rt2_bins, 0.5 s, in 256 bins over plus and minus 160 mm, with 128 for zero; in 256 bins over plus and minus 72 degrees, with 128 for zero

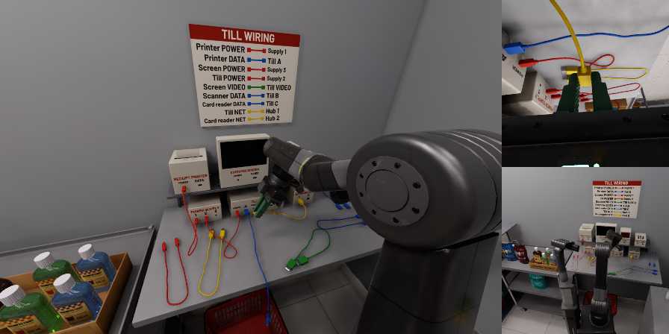R 135 477 1042, -48 15 -87, -31 -95 1, 15. Base. Head 60 24. Camera -124 82 1426, 46 79 -41, 86 -51 0

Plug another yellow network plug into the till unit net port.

0 178 141 139 128 128 73 255 128 128 128 128 128
